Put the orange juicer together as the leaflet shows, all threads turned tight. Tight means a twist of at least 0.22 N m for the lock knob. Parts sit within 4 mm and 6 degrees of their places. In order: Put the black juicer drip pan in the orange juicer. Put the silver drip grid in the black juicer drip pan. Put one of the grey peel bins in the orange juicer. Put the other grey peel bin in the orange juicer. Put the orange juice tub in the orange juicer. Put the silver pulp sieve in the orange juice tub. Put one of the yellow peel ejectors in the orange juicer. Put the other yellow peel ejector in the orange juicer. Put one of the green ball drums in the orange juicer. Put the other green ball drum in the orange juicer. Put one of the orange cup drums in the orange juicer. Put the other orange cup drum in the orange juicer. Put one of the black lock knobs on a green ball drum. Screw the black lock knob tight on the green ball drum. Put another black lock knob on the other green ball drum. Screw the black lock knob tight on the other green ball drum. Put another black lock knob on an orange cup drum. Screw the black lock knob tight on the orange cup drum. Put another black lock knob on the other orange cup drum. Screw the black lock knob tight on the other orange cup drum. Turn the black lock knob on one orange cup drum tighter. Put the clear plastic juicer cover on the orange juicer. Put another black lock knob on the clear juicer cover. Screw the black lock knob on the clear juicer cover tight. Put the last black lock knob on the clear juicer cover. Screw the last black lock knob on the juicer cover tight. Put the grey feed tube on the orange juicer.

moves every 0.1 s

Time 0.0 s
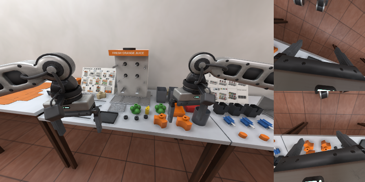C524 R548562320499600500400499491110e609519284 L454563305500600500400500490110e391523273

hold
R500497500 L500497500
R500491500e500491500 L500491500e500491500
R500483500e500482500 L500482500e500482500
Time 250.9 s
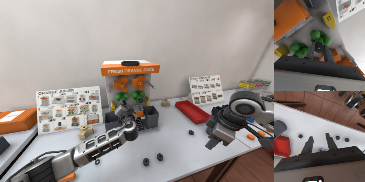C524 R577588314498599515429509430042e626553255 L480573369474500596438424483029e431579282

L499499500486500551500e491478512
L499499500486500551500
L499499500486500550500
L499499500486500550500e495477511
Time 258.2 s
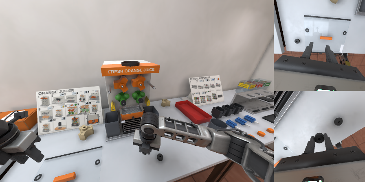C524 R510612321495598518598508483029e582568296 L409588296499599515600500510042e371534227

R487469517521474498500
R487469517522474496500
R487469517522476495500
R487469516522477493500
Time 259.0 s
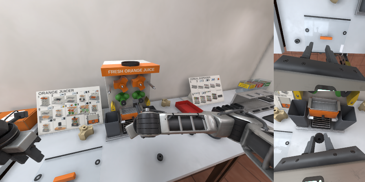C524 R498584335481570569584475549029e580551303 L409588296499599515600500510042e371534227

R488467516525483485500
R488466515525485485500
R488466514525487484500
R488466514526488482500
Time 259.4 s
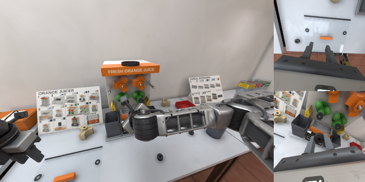C524 R493570342477546586562439549029e577542305 L409588296499599515600500510042e371534227

R489466514526490481500
R489466514525492482500
R489468514524494482500
R488470515523496483500
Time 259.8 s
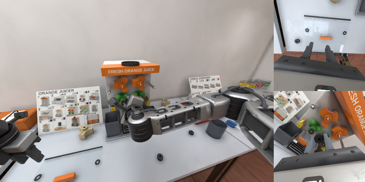C524 R488555348474518595535410526029e572532307 L409588296499599515600500510042e371534227

R489475521519498486500
R489481526515499489500
R491489526509499493500
R493496522
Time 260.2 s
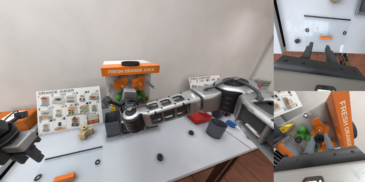C524 R484547358474500596518402505029e568527307 L409588296499599515600500510042e371534227

R496499513500500500500
R498500505
hold
hold
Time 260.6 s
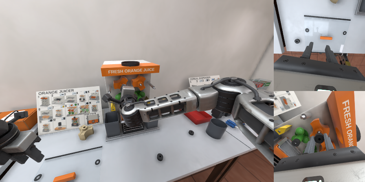C524 R482546362474500596518402505029e566527307 L409588296499599515600500510042e371534227

R498501508
R496500515499501501500
R495500515
R497500510
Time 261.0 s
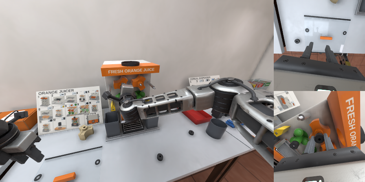C524 R481546366475501597519402506029e564528308 L409588296499599515600500510042e371534227

R497501511
R496501514
R496501515
R496501516499500504500
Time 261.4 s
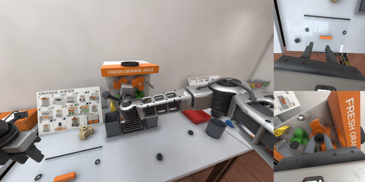C524 R480547367475501597519402506029e563528309 L409587297499599515600500510042e371535228

R496501516494500522500
R496501516490500542500
R495501516487500551500
R496500515486500553500
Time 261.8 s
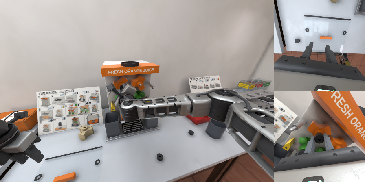C524 R480547369474501597564425518029e565538308 L409588296499599515600500510042e371534227

R499500503486500553500
R499500503486500553500
R499500503486500554500
R498500503486501554500
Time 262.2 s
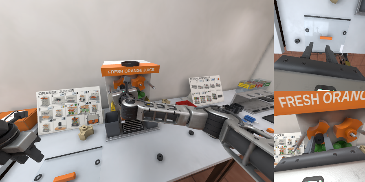C524 R480547369474501597596497526028e565554306 L409588296499599515600500510042e371534227

R498500503486501553500
R498499502486501553500
R498499502486501553500
R498499502486501553500e484529487
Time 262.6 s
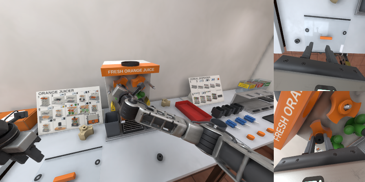C524 R480547369474501596569570518028e561569301 L409588296499599515600500510042e371534227

R498499502486501553500
R497498502486501554500
R497498502486501554500
R497498502486501553500
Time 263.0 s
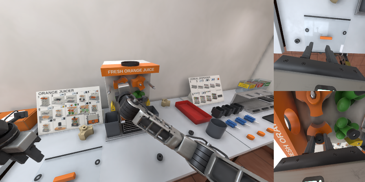C524 R480547370474501596498600499028e553581293 L409587296499599515600500510042e371534227

R497497502486501553500
R497497502486501553500
R497497502486500553500
R497496502486500554500
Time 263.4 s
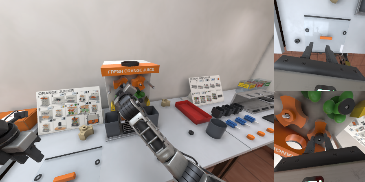C524 R480547370474501597429568481028e541590283 L409587296499599515600500510042e371534227

R497496502486500554500e475505485
R497496502486500553500e492499498
R497496502486500553500e497497502
R497496502486500554500e499497503
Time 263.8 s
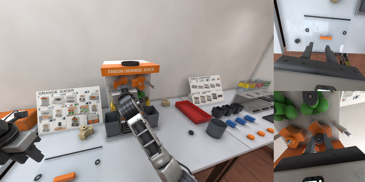C524 R480548370474501597404494474028e535592278 L409587296499599515600500510042e371534227

R498496502486500554500e498497502
R498496502486500553500e498497503
R498496502486500553500e498497503
R498496502486500554500e498497503
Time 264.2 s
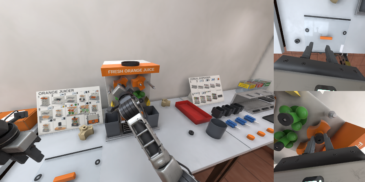C524 R480547370474501597438423484028e535592278 L409588296499599515600500510042e371534227

R498496502486501554500e496497501
R498497502486500553500e498497502
R498497502486500553500e498498502
R498497502486501553500e492499498
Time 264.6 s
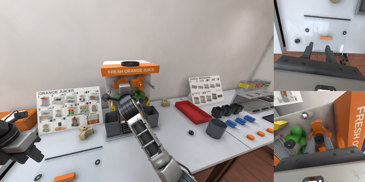C524 R480548370474501597501400501028e535592278 L409588296499599515600500510042e371535227

R498496502486500554500e482500490
R498496502487500550500e473500483
R498496502492500532500e478499487
R498497502497500512500e490498496
